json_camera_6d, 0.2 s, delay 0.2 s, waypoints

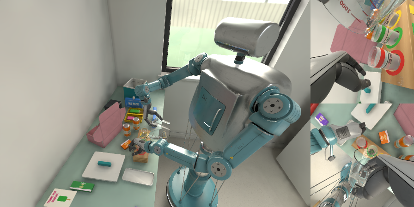R 18 115 896, 81 58 9, -56 72 41, 42, tips 15 19 124, 21 76 125, 4 77 124. L -141 292 862, -58 72 37, 60 69 -40, 6, tips 15 -32 124, 16 -62 125, 6 -44 74. Base. Camera 837, 4 -82 -57
{"right": {"position": [0.018, 0.115, 0.896], "rotation": [-0.170, 0.383, -0.908, -0.563, 0.718, 0.409], "gripper": 0.042, "thumb": [0.015, 0.019, 0.124], "index": [0.021, 0.076, 0.125], "middle": [0.004, 0.077, 0.124]}, "left": {"position": [-0.141, 0.292, 0.862], "rotation": [0.549, 0.010, 0.835, 0.599, 0.693, -0.402], "gripper": 0.006, "thumb": [0.015, -0.032, 0.124], "index": [0.016, -0.062, 0.125], "middle": [0.006, -0.044, 0.074]}, "base": [0.000, 0.000, 0.000]}

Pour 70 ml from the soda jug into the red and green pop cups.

{"right": {"position": [0.008, 0.111, 0.892], "rotation": [-0.186, 0.407, -0.894, -0.493, 0.748, 0.444], "gripper": 0.028, "thumb": [0.018, 0.049, 0.116], "index": [0.021, 0.060, 0.122], "middle": [0.004, 0.066, 0.122]}, "left": {"position": [-0.141, 0.292, 0.862], "rotation": [0.546, 0.003, 0.838, 0.606, 0.690, -0.397], "gripper": 0.007, "thumb": [0.015, -0.031, 0.125], "index": [0.016, -0.062, 0.125], "middle": [0.006, -0.043, 0.074]}, "base": [0.000, -0.001, 0.000]}
